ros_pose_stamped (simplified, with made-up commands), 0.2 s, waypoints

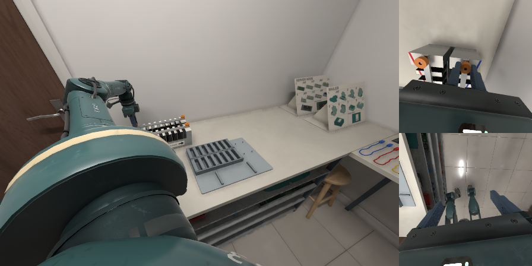R 398 -124 313, 0 0 -100, 0 -100 0, 110. L 162 805 136, 0 0 -100, 35 93 0, 23. Base. Head 54 36. Camera 81 70 539, 48 65 -59, 81 -59 0
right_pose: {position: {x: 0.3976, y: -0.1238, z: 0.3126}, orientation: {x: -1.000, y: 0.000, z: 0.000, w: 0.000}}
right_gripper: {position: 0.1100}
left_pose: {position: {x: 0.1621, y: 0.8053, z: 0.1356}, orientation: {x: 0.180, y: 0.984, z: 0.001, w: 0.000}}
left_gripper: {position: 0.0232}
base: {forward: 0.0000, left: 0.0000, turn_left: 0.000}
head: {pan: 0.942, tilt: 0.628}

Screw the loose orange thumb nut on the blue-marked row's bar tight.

right_pose: {position: {x: 0.3975, y: -0.1236, z: 0.3127}, orientation: {x: -1.000, y: 0.000, z: 0.000, w: 0.000}}
left_pose: {position: {x: 0.1613, y: 0.8060, z: 0.1346}, orientation: {x: 0.404, y: 0.915, z: 0.001, w: 0.001}}
left_gripper: {position: 0.0000}
base: {forward: 0.0001, left: 0.0000, turn_left: 0.000}
head: {pan: 0.939, tilt: 0.628}
